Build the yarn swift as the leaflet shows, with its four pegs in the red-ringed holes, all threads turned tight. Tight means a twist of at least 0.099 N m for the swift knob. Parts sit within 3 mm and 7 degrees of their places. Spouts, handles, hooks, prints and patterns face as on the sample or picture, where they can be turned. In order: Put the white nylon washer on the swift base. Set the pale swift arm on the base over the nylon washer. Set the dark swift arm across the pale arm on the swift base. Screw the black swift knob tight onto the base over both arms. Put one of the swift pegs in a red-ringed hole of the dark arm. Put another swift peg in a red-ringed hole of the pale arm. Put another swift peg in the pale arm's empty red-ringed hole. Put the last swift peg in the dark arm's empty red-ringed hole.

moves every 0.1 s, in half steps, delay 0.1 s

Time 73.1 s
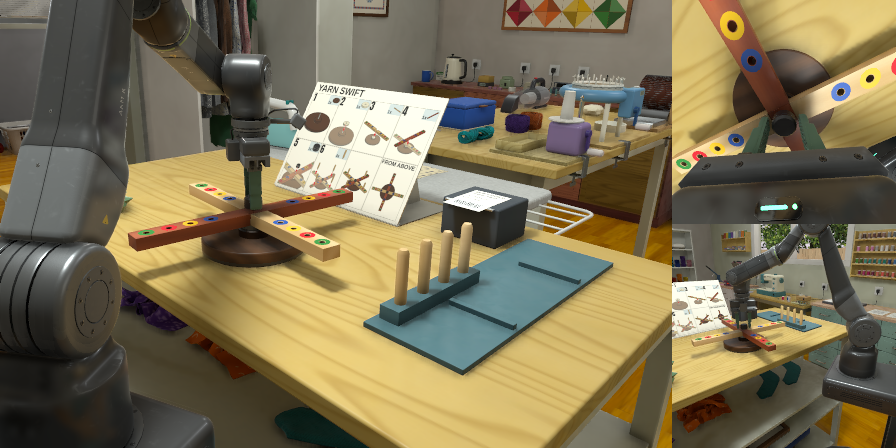C519 R462581507500600500540500408042e433473434

R499500498500394500500
R499498498500392500500
R501498497500392500500
R501498497500392500500
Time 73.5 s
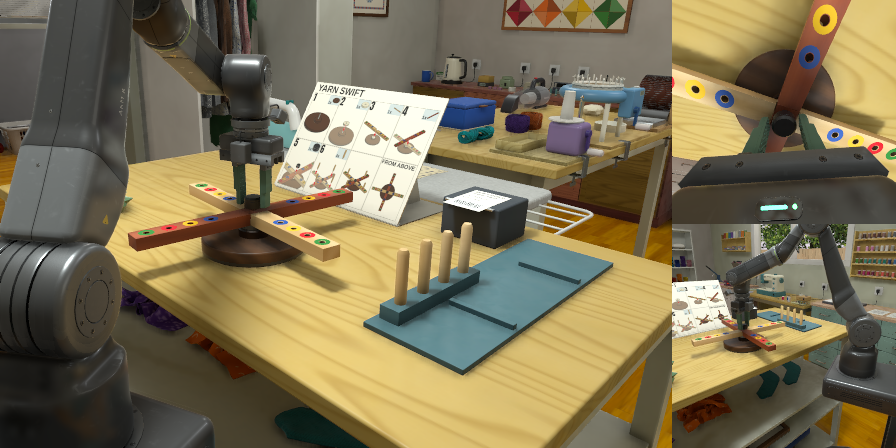C519 R462581507500600500594500467042e433473434

R499498498500392500500
R499498498500392500500
R499500498500392500500
R501500497500392500500
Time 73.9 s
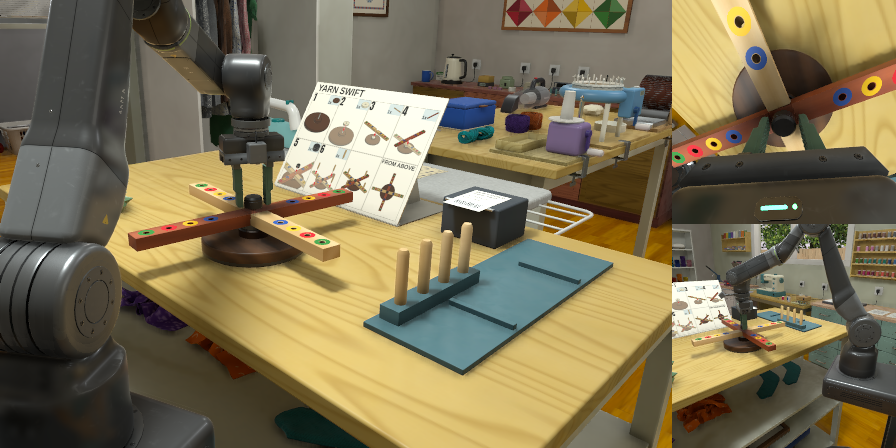C519 R462582507500600500583500556042e434473434

R499498498500394500500
R499498498500394500500
R499498498502392499500
R501498497502392499500
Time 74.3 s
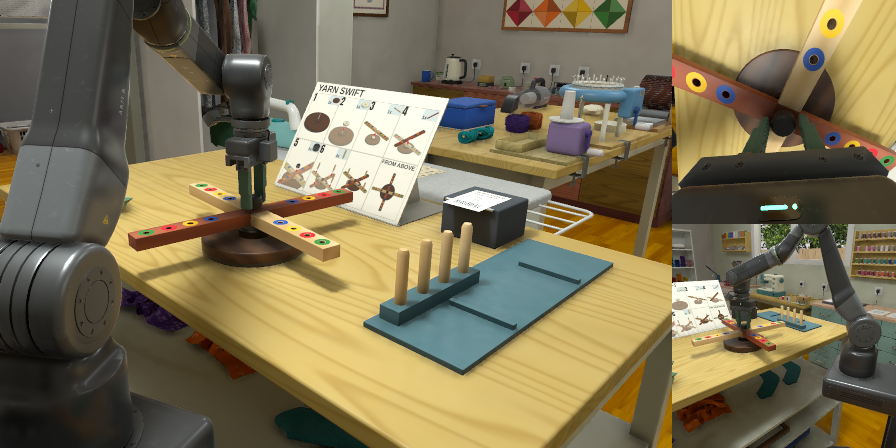C519 R462582507500600500525500597042e434473434

R501498497500392500500
R499500498500392500500
R499500498500392500500
R498498496500396500488
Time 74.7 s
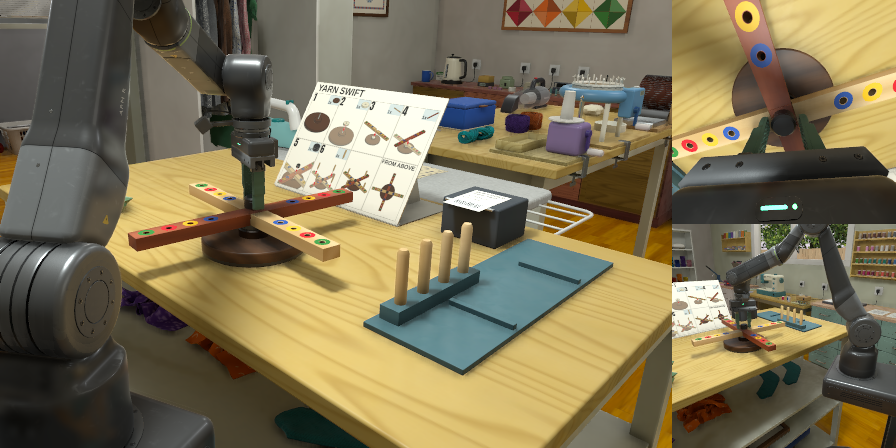C519 R462582507500600500437500578042e434473434

R499498498500412500500
R499498498500432500500
R499498498500460500500
hold
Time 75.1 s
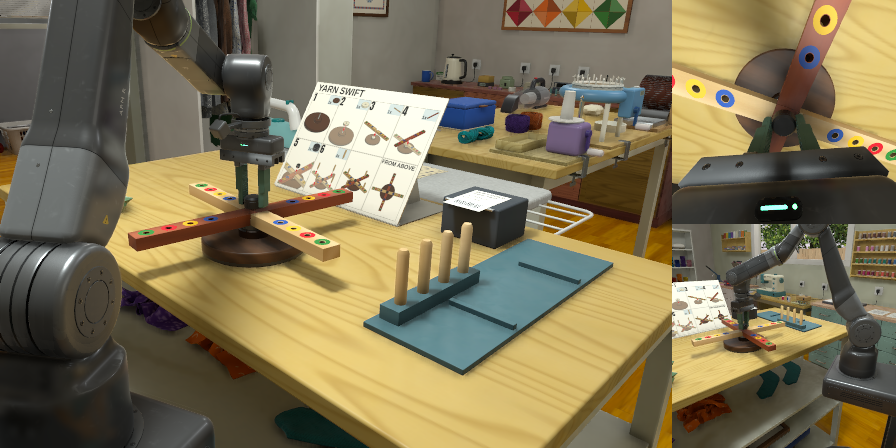C519 R462582507500600500408500538033e434473434

hold
hold
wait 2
R499498498500528500500
R499498498500558500500
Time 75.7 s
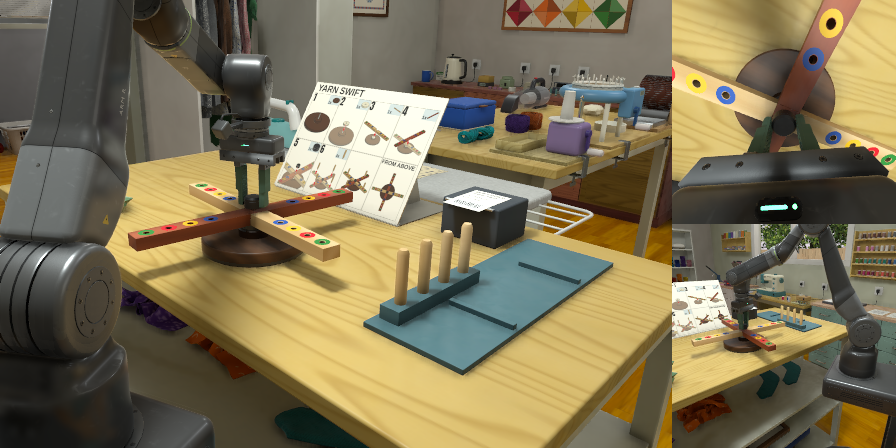C519 R462582507500600500407500536033e434473434

R499498498500582500500
R499498498500598500500
R499498498500606500500
R499498498500608500500
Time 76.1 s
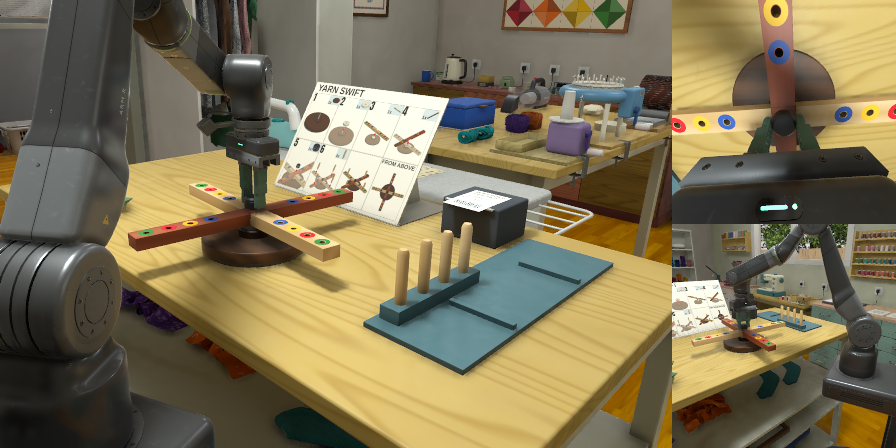C519 R462582507500600500451500587033e434473434

R499498498500608500500
R499498498500608500500
R499498498500608500500
R500498500500608500500
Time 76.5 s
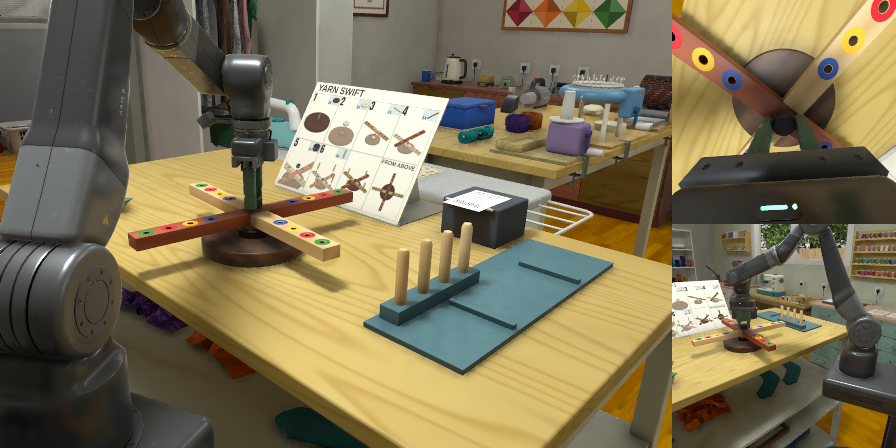C519 R462582506500600500522500598033e434473434

R500498500500608500500
R500498500500608500500
R500498500500608500500
R500498500500608500500
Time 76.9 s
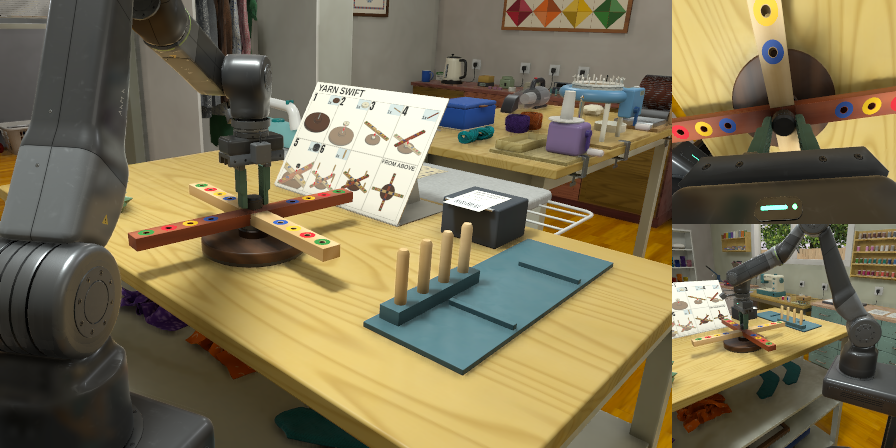C519 R462582506500600500587500550033e434473434

R500498500500606500500
R500498500500606500500
R500498500500608500500
R500498500500608500500
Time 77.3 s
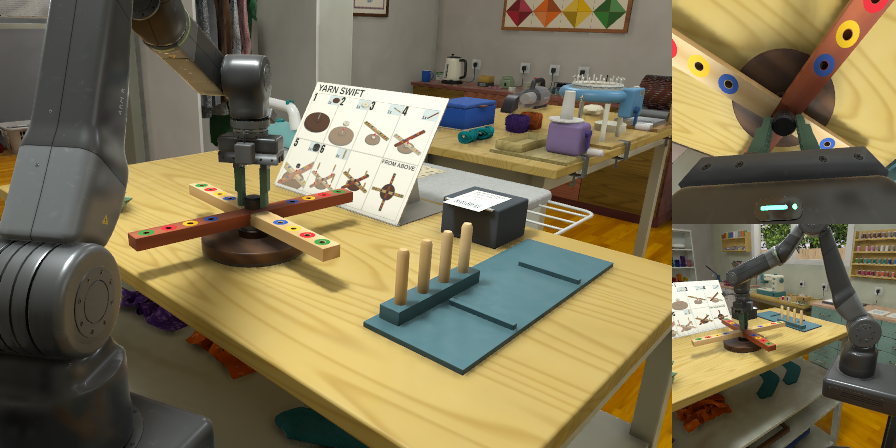C519 R462582506501600500596499471033e433473434

R502498499500608500500
R502498499500608500500
R502498499500608500500
R502498499500608500500
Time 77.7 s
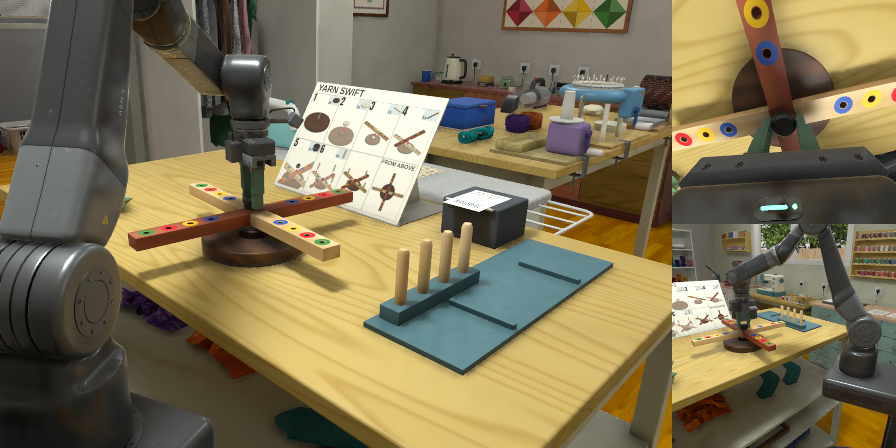C519 R462582506500600499543499410033e433473434

R502498499500608500500
R502498499500608500500
R502498499500608500500
R502498499500608500500
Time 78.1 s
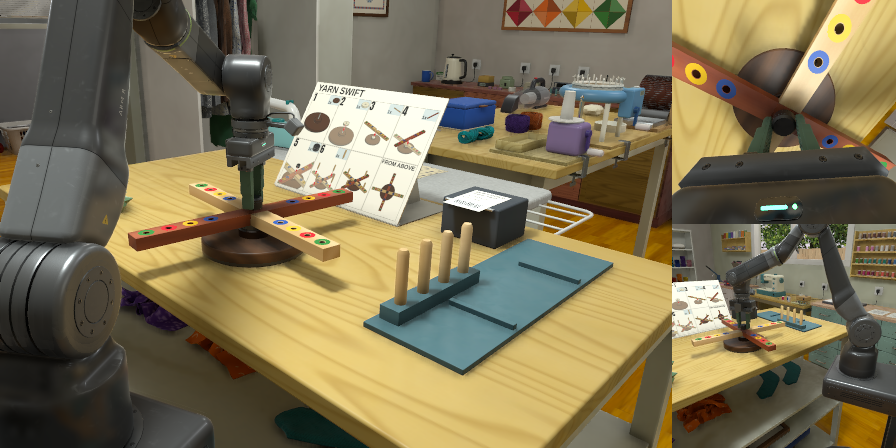C519 R462582507500600500463499407033e434473434

R501498497500608500500
R501498497500604500510
R501498497500588500509
R501498497500564500500
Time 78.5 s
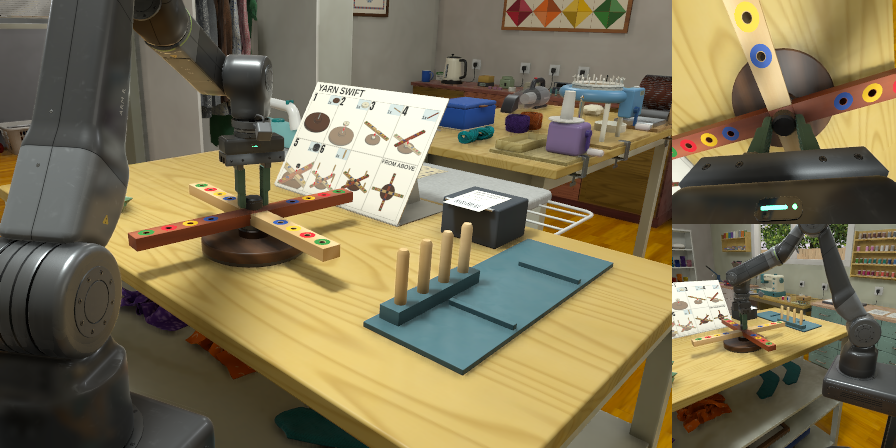C519 R462582507499600500407499463033e434473434

R501498497500512500500
R499500498500458500500
R499500498500420500500
R498498496500400500500
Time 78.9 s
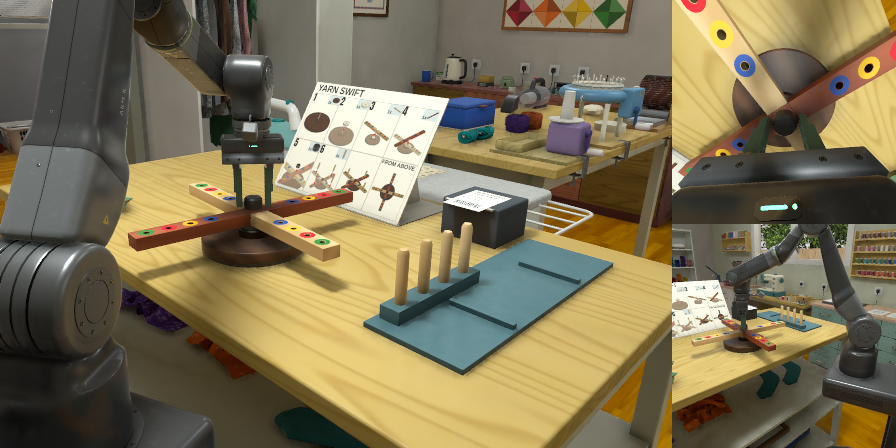C519 R462582507499600500406499467042e434473434

R500498496500394500500
R501498497500392500500
R499498498500392500500
R499498498500392500500
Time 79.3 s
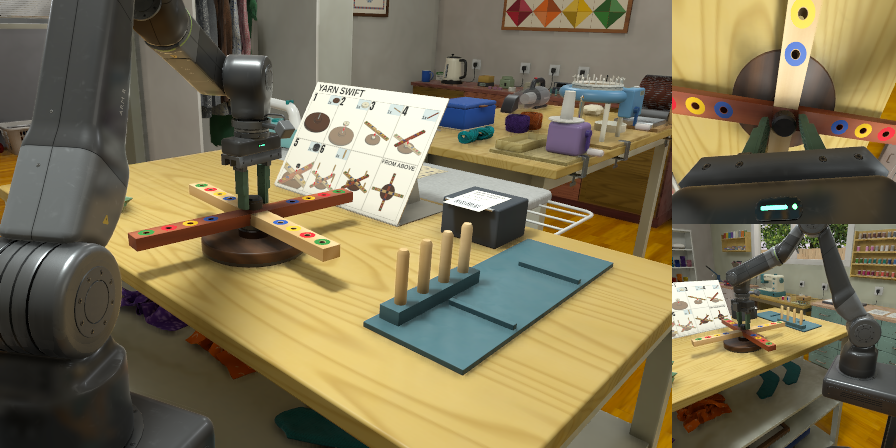C519 R462582507500600500450499413042e434473434

R499500498500392500500
R501500497500392500500
R501498497500392500500
R501498497500394500500
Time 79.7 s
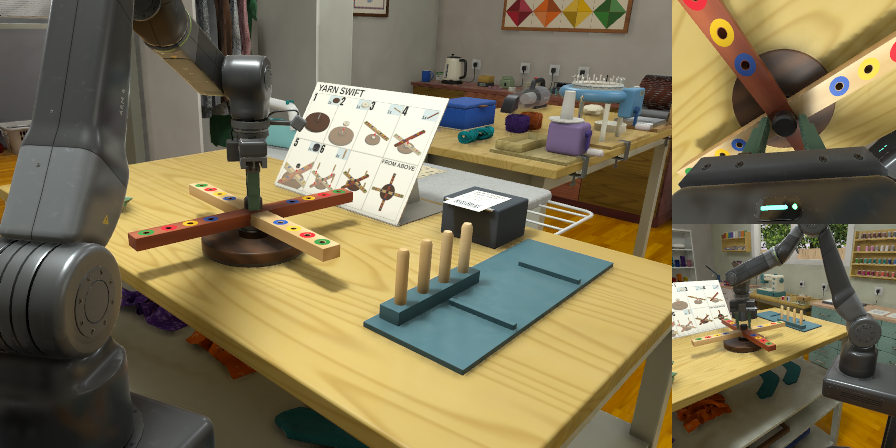C519 R462582507500600500540499408042e434473434

R499498498500394500500
R499498498500392500500
R499498498500392500500
R501500497500392500500
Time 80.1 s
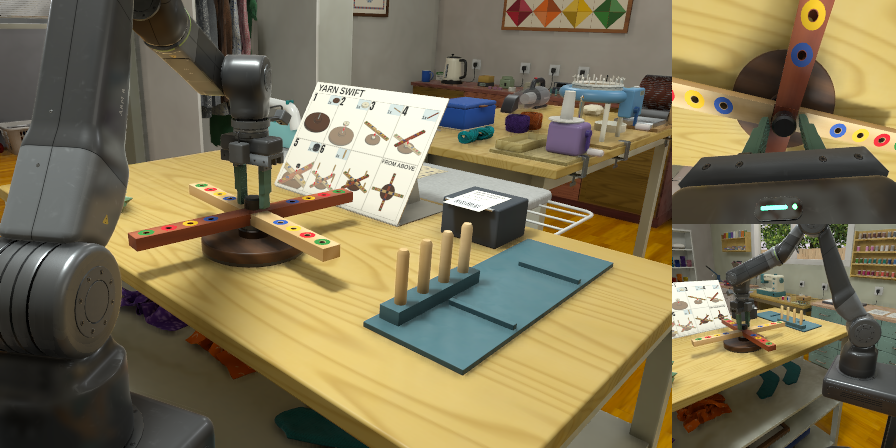C519 R462582507501600500590499457042e433473434

R501500497500392500500
R499498498500392500500
R499498498500392500500
R499498498500392500500
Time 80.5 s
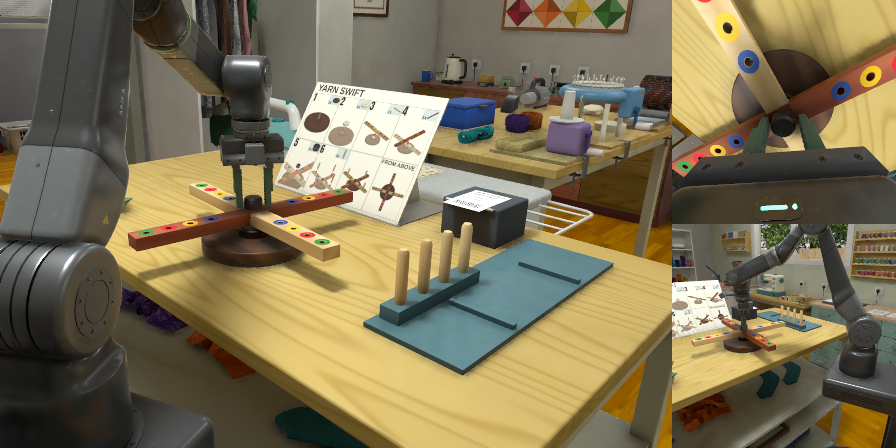C519 R462582507500600500593500538042e433473434

R499498498500394500500
R499498498500394500500
R499500498500392500500
R501500497500392500500
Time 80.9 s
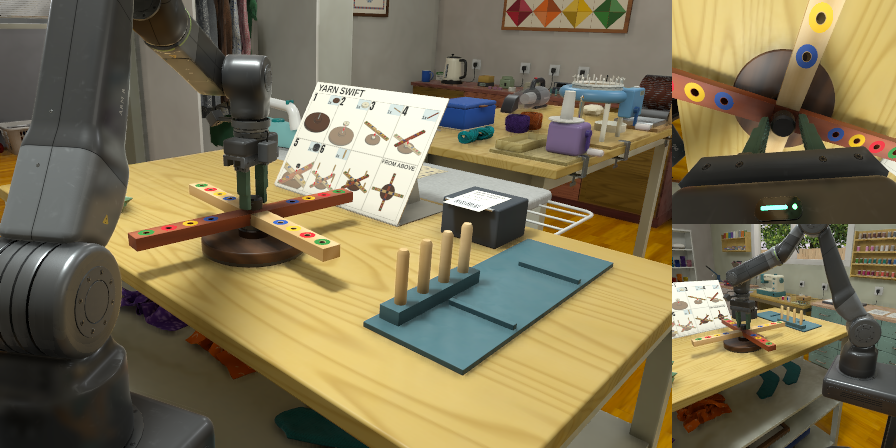C519 R462582507500600500526500597042e434473434

R501498497500392500500
R499498498500392500500
R499498498500392500500
R498498496501396502488
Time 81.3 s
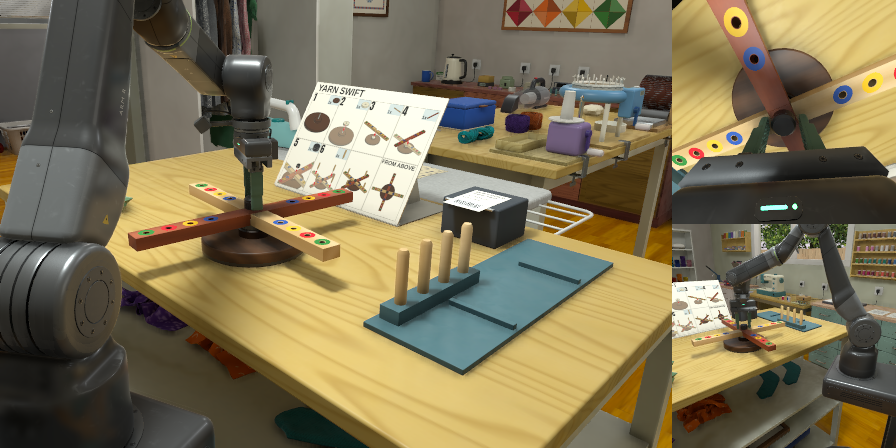C519 R462582507500600500455500589042e434473434

R500498496501412502500
R501498497500432500500
R499500498500460500500
hold
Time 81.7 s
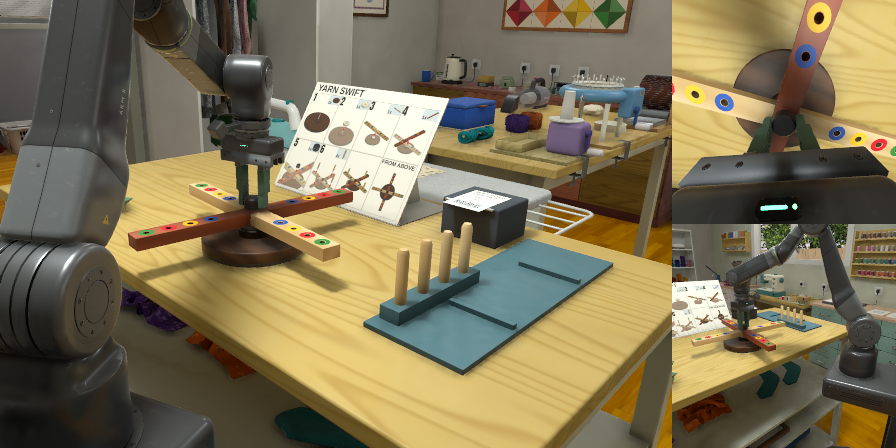C519 R462582507499600500408500539033e434473434

hold
hold
hold
hold
R499500498502528499500
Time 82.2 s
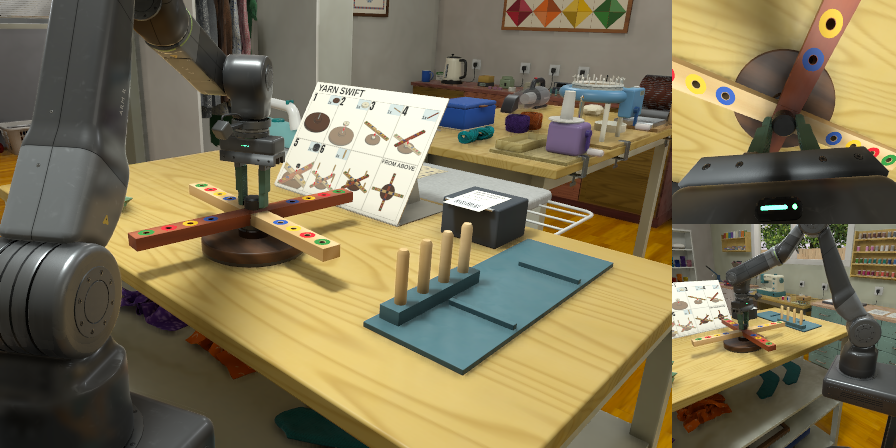C519 R462582507499600500407500537033e434473434

R499500498502558499500
R499500498500582500500
R499500498500600500500
R499500498500606500500
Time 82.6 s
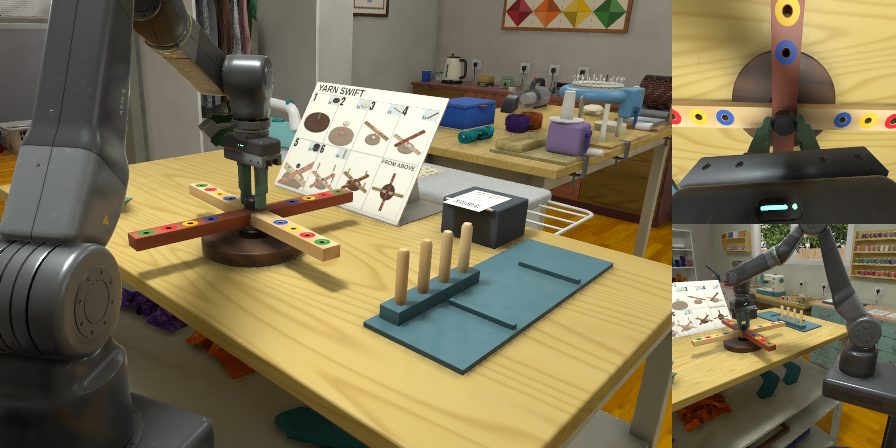C519 R462582507500600500435500576033e434473434

R499500498500608500500
R499500498500608500500
R500500500500608500500
R500500500500608500500
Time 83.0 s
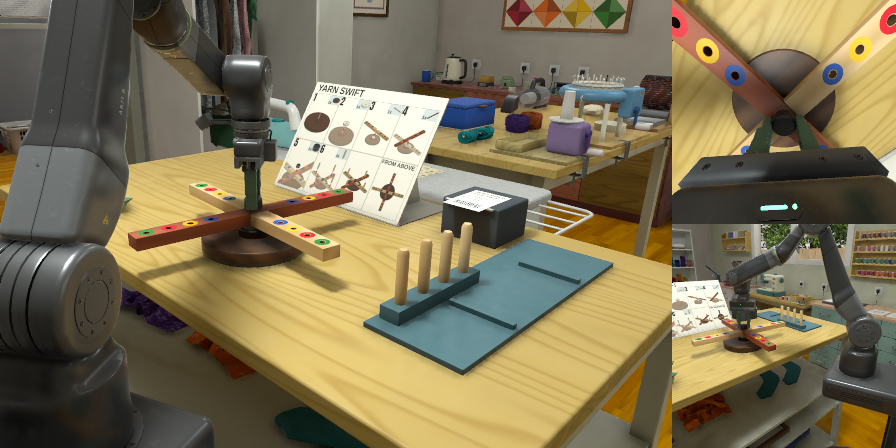C519 R462582507500600500512500599033e434473434

R500500500500608500500
R500500500500608500500
R500500500500608500500
R500500500500608500500
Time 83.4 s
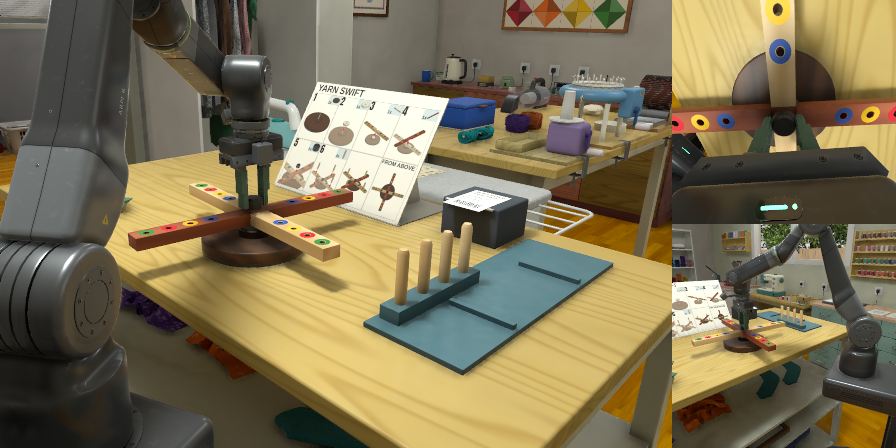C519 R462582506500600500587500550033e434473434

R500500500500608500500
R500500500500608500500
R500500500500606500500
R500500500500606500500
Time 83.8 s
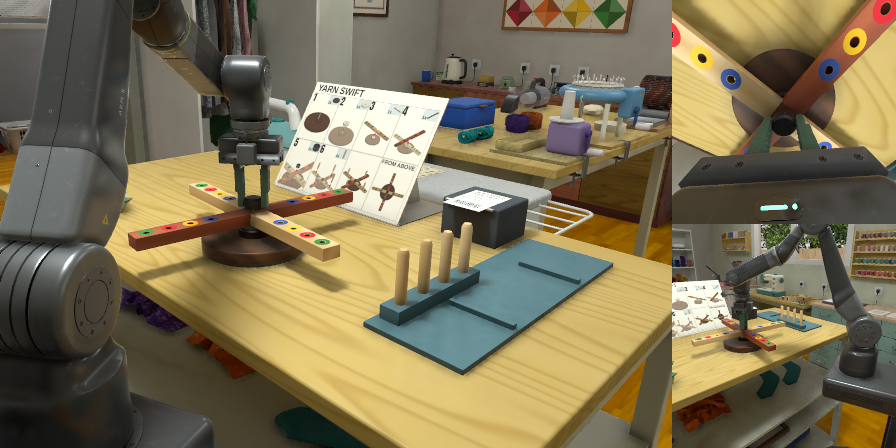C519 R462582506501600500598499480033e433473434

R500500500500608500500
R502500499500608500500
R502500499500608500500
R502500499500608500500
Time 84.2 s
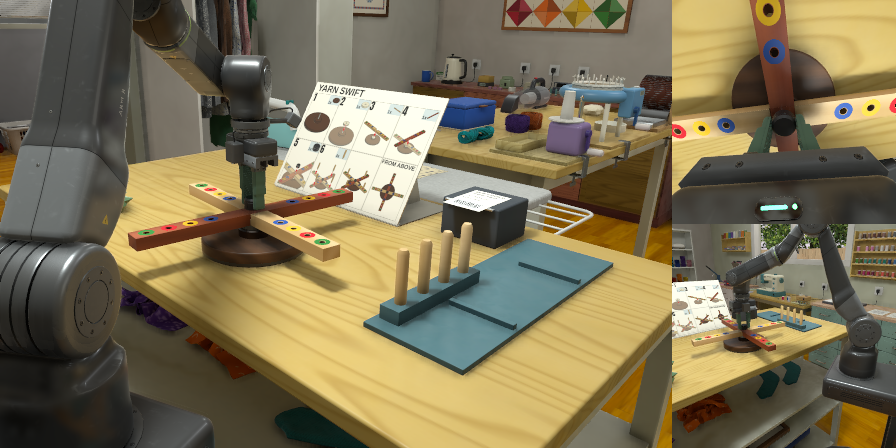C519 R462582506500600499552499415033e433473434

R502500499502608499500
R502500499502608499500
R502500499500608500500
R502500499500608500500
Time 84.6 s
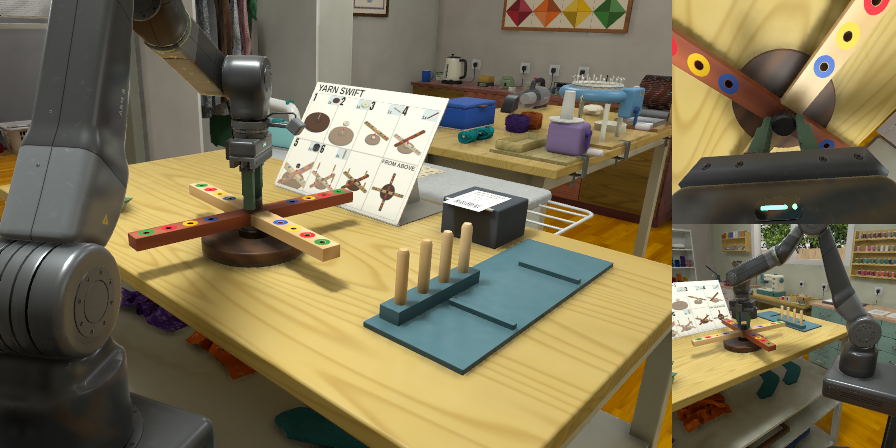C519 R462582507500600499472499404033e434473434

R502500499502608499500
R502500499502608499500
R501500497500604500509
R501500497500590500500
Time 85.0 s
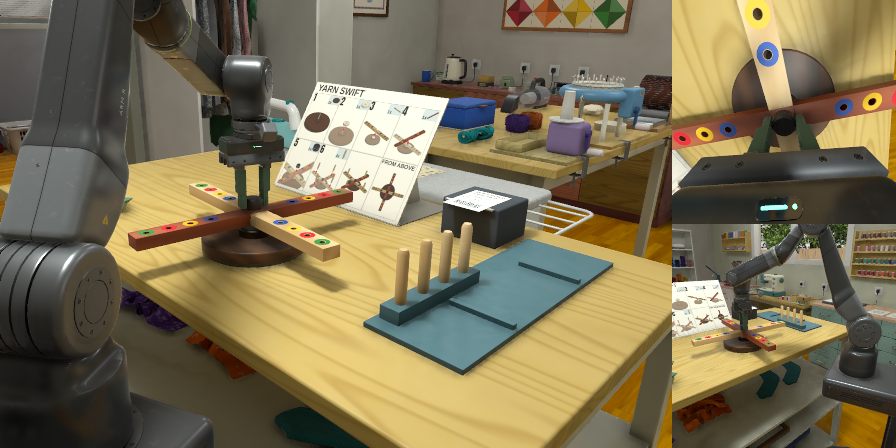C519 R462582507499600500411499455033e434473434

R501500497500564500500
R501500497500510500500
R499498498500458500500
R499498498502420499500
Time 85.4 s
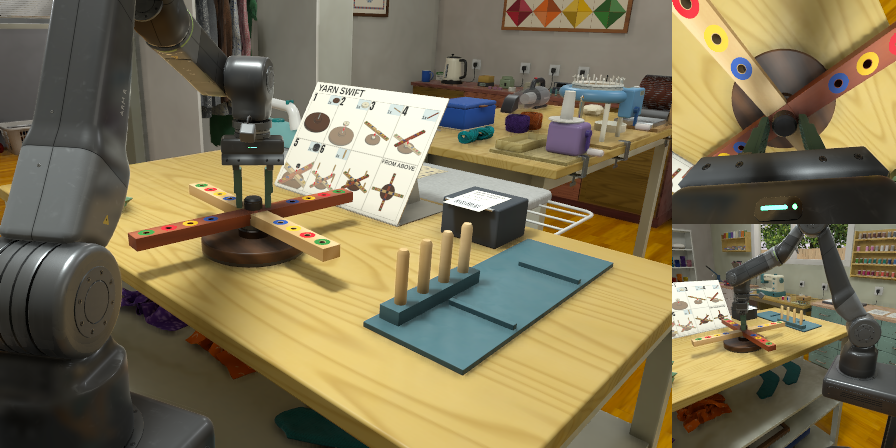C519 R462582507499600500402499481042e434473434

R499498498502400499500
R499498498500394500500
R499498498500392500500
R501498497500392500500
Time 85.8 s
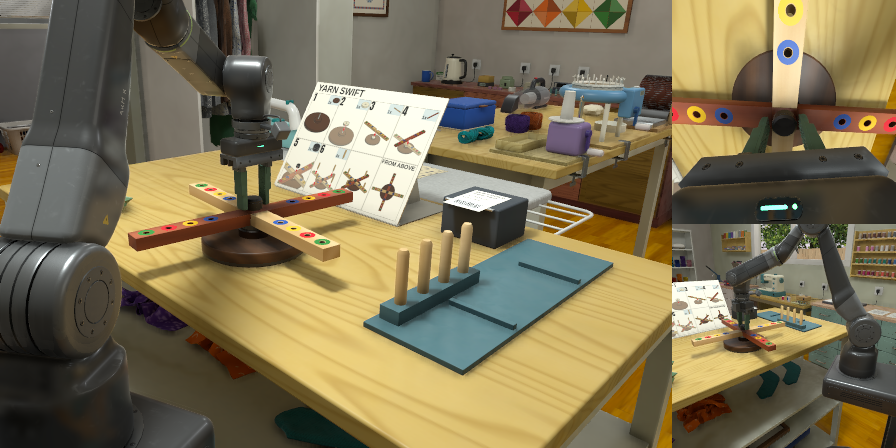C519 R462582507500600500441499419042e434473434

R500498496500392500500
R499498498500392500500
R499500498500392500500
R501500497500394500500
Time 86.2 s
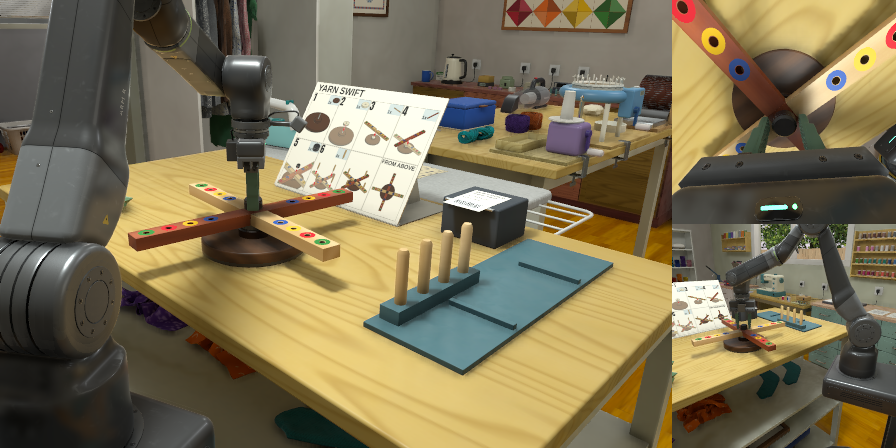C519 R462582507500600499520499402042e434473434

R501498497500394500500
R499498498500392500500
R499498498500392500500
R499498498500392500500
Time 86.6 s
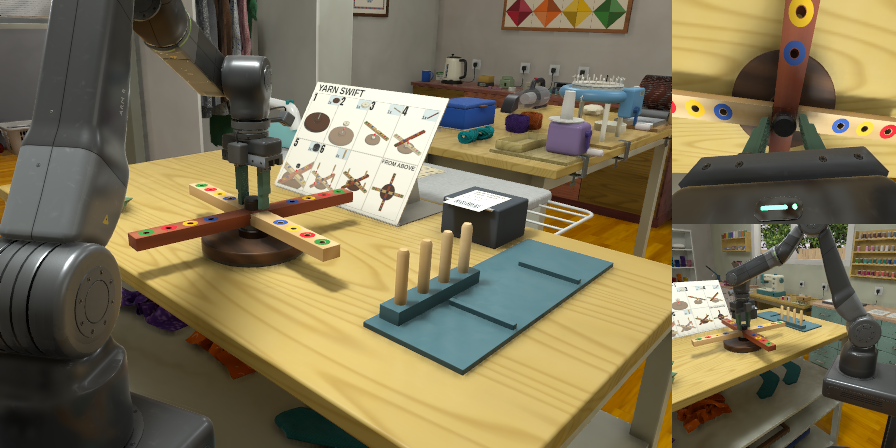C519 R462582507501600500585499448042e433473434

R501498497500392500500
R501500497500392500500
R499500498500392500500
R499498498500392500500
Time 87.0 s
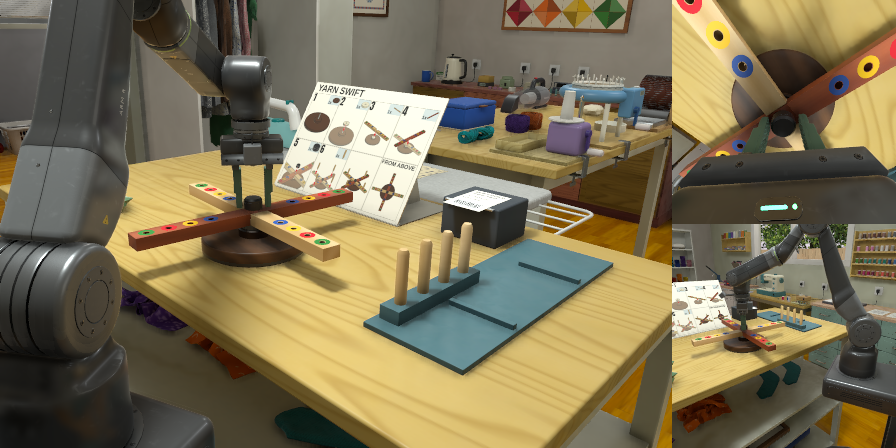C519 R462582507501600500596499528042e434473434

R499498498500394500500
R501498497500394500500
R499500498500392500500
R499498498500392500500
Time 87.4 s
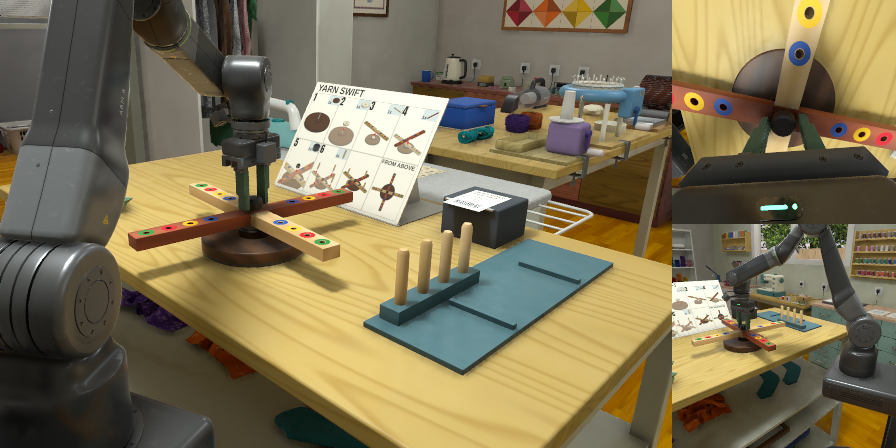C519 R462582507500600500545500589042e434473434

R499498498500392500500
R501498497500392500500
R501500497500392500500
R499500498501392502500
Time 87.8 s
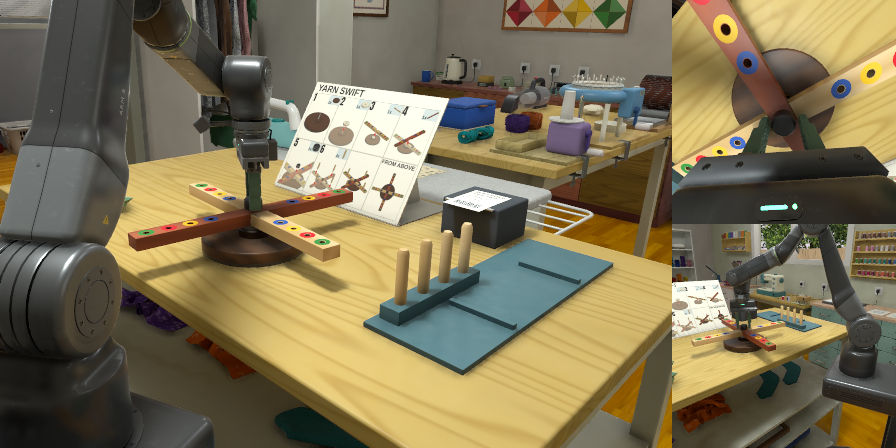C519 R462582507500600500465500594042e434473434

R498498496501396502488
R498498496500412500500
R499498498500432500500
R499498498500462500500
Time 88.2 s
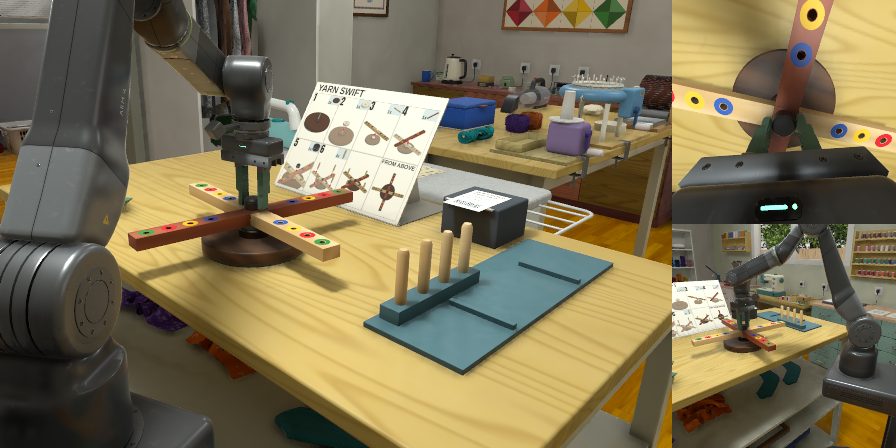C519 R462582507499600500409500542033e434473434

R500498500502488499500
hold
R500498500500500500500
hold
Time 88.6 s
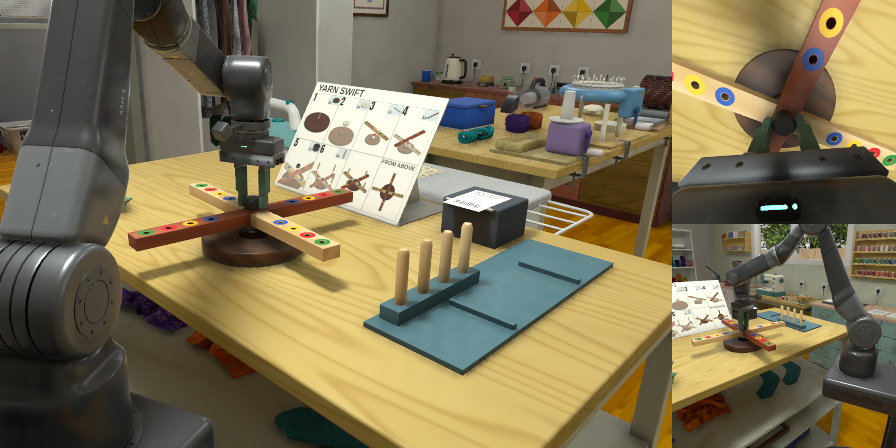C519 R462582507500600500407500537033e434473434

hold
R499498498500528500500
R499498498502560499500
R500498500502584499500
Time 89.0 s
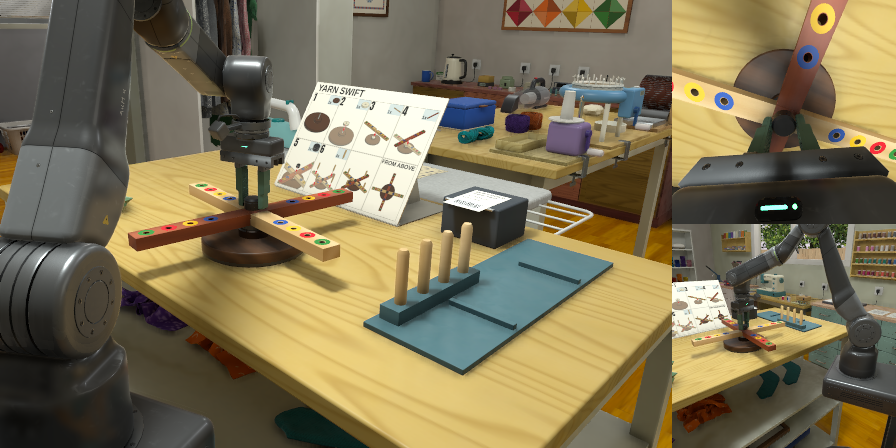C519 R462582507499600500413500550033e434473434

R500498500500598500500
R500498500500606500500
R500498500500608500500
R500498500500608500500
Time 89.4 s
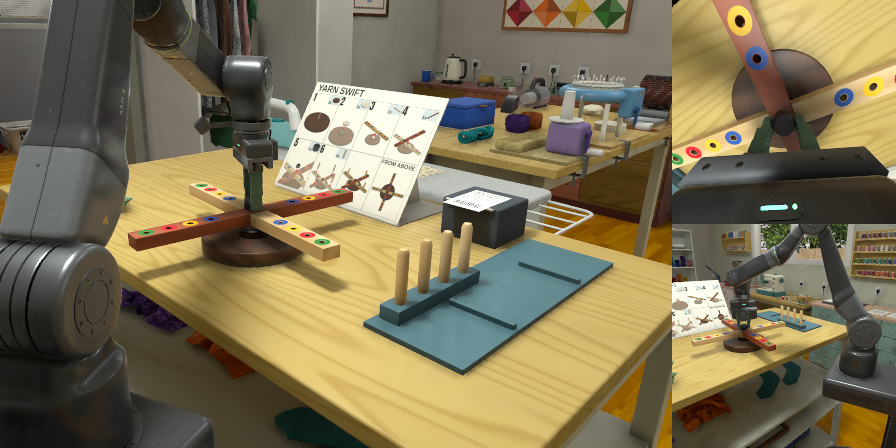C519 R462582507500600500471499596033e434473434

R500498500500602500500
R500498500500578500500
R500498500500550500500
R500498500500538500500
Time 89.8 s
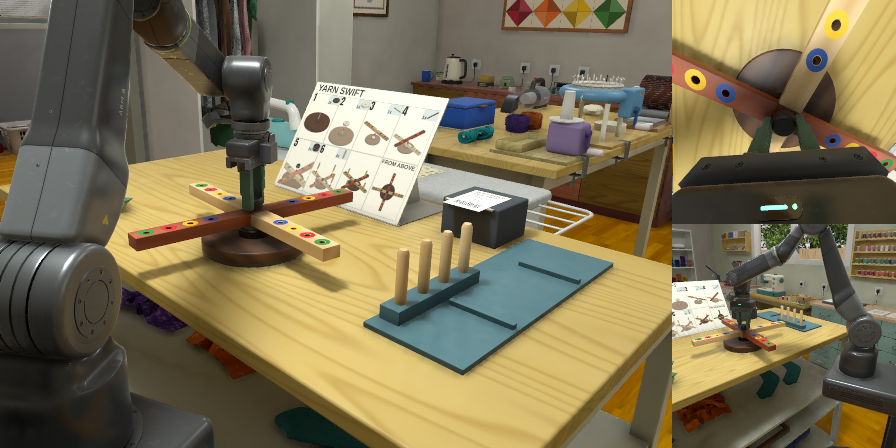C519 R462582507500600501536499593033e434473434

R500498500500536500500
R500498500500536500500
R500498500500540500500
R500498500500566500500
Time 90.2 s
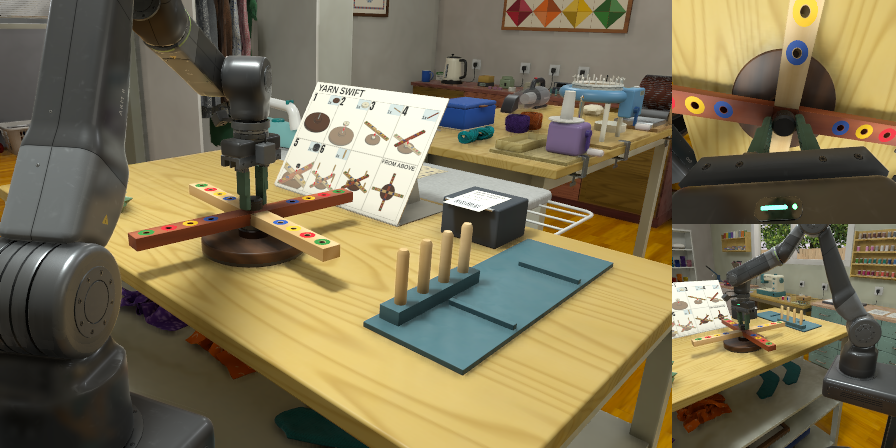C519 R462582507500600501561499579033e434473434

R500498500500588500500
R500498500500574500500
R500498500500550500500
R500498500500538500500
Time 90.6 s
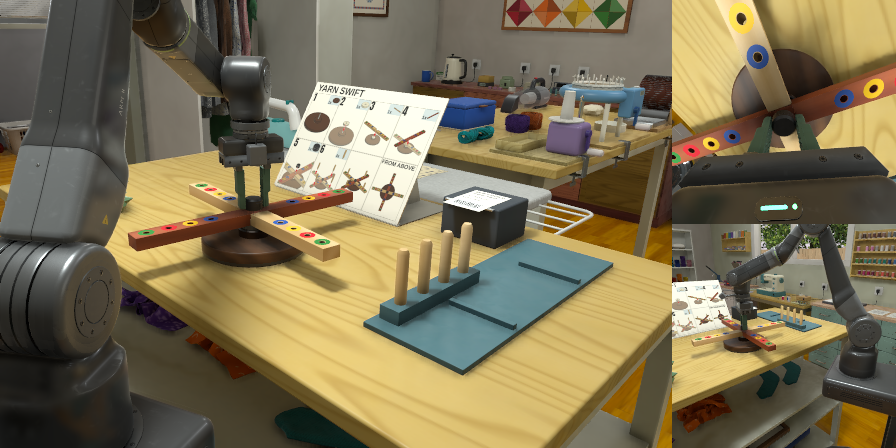C519 R462582507501600500594499533033e433473434

R500498500500536500500
R500498500500536500500
R500498500500540500500
R502498499500566500500
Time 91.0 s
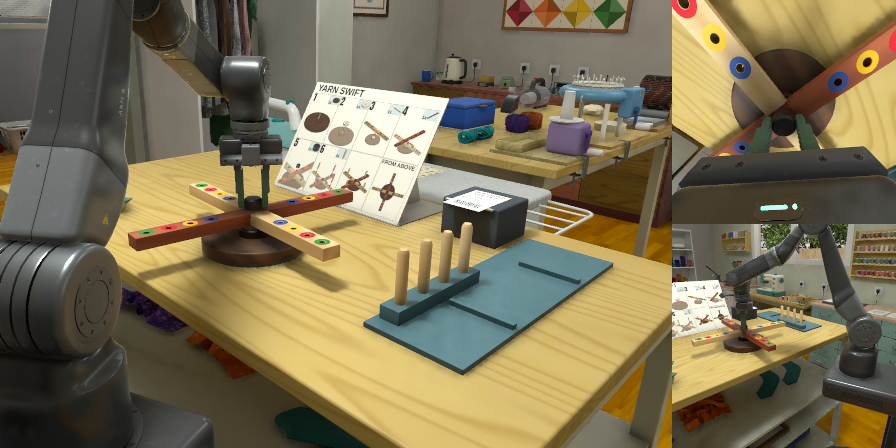C519 R462582507501600500600499509033e433473434

R502498499500588500500
R502498499500574500500
R500498500500550500500
R500498500500538500500
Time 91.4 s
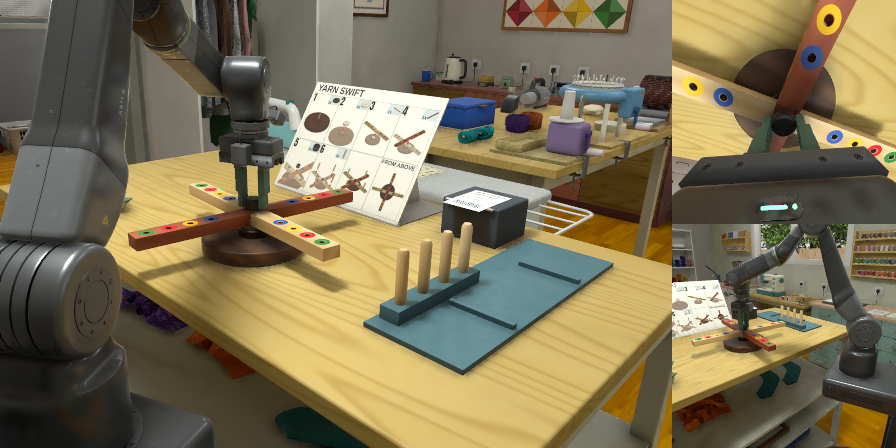C519 R462582507501600499590499457033e433473434

R500498500501536502500
R502498499500536500500
R502498499500540500500
R502498499502566499500
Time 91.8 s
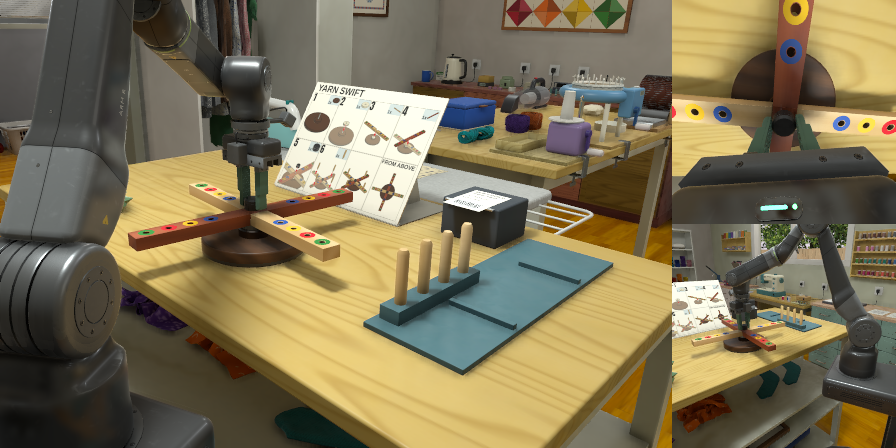C519 R462582507500600499574499433033e433473434

R502500499502588499500
R500498500500574500500
R502498499500550500500
R502498499502538499500
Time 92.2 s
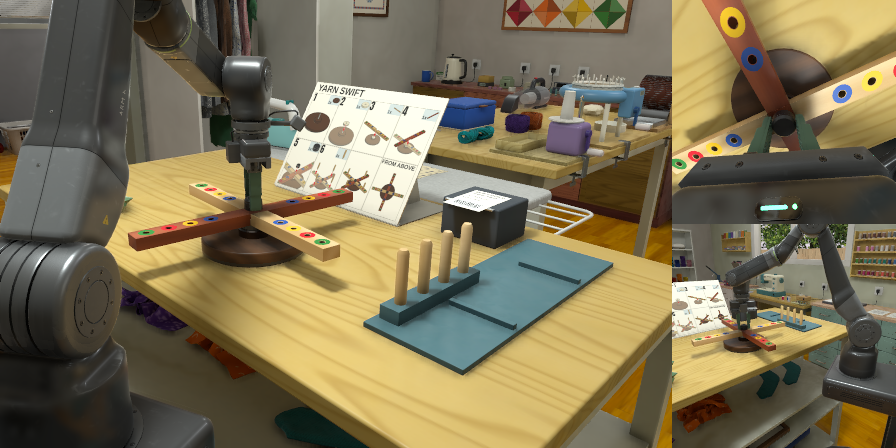C519 R462582507500600499529499404033e434473435

R502498499502536499500
R502498499502536499500
R502498499500542500500
R502498499500566500500
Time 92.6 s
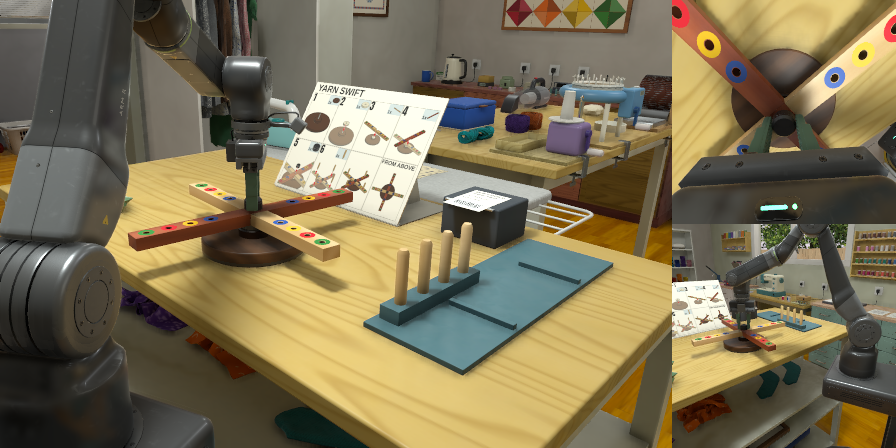C519 R462582507500600499501499400033e434473434

R502500499502588499500
R502500499500574500500
R501498497500550500500
R501498497499538498500
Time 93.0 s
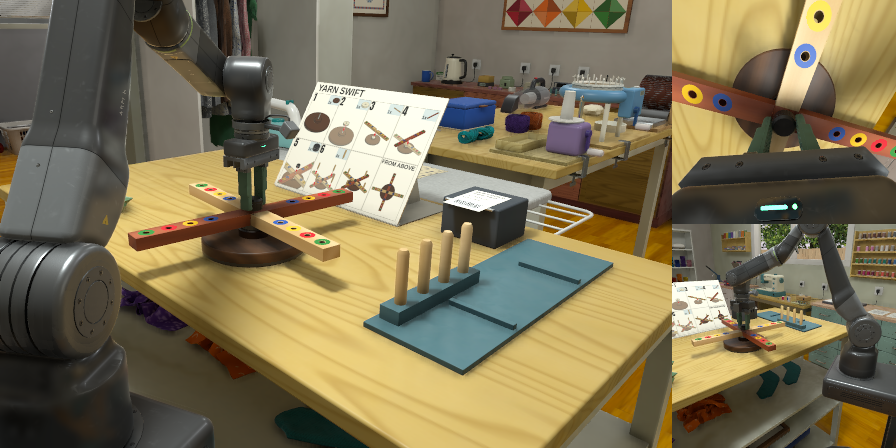C519 R462582507499600499449499414033e434473435

R501498497499536498500
R501498497500536500500
R502498499500540500500
R502498499502564499500
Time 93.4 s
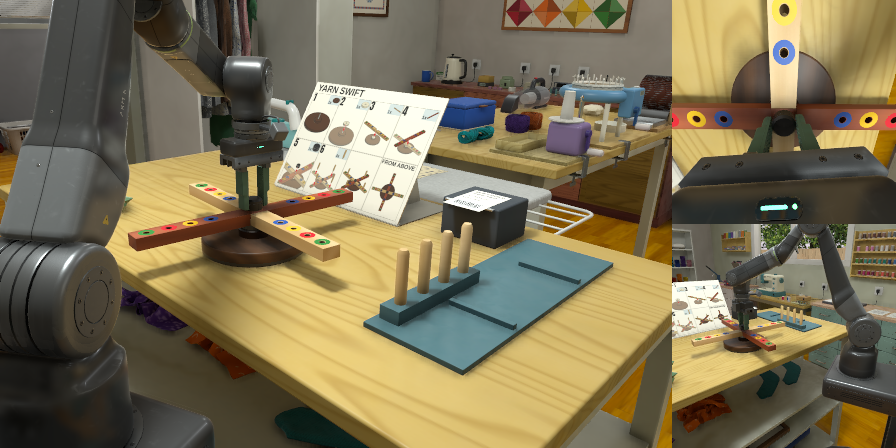C519 R462582507499600499427499432033e434473434

R500498500500586500510
R499498498500568500509
R499498498502538499500
R501498497500524500500
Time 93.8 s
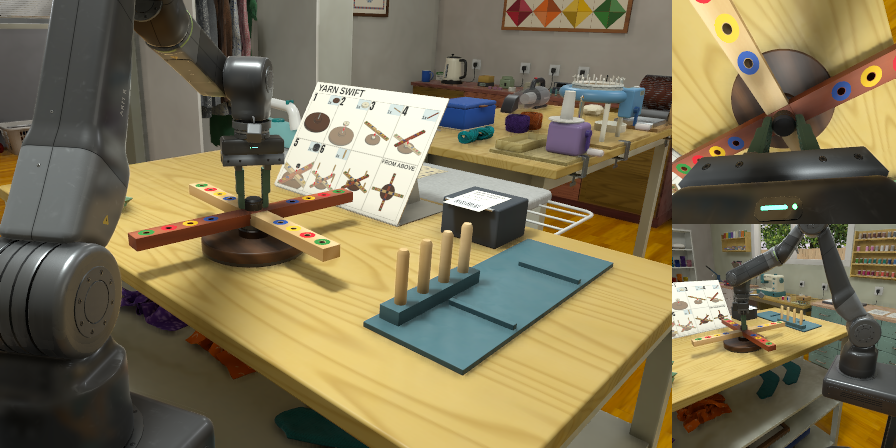C519 R462582507499600500403499476034e434473434

R501500497500522500500
R499500498500522500500
R499498498500514500500
R499498498500484500500
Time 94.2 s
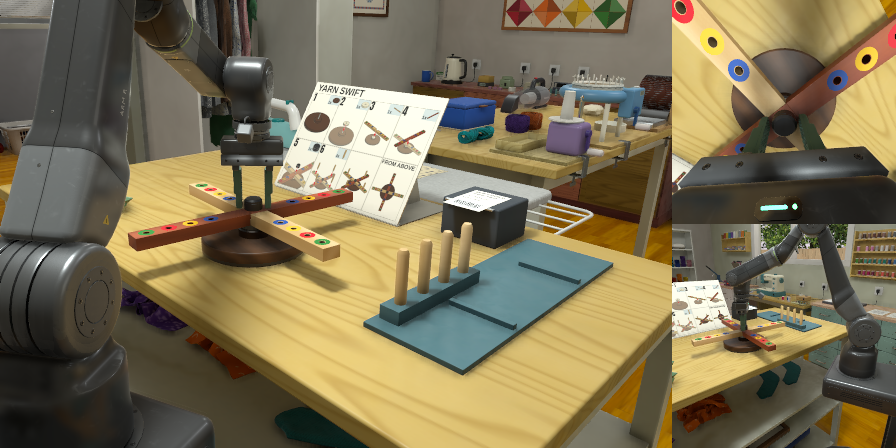C519 R462583507499600500400499492042e434473434

R501498497500454500500
R499498498500450500500
R499498498500458500500
R498500496502462499500
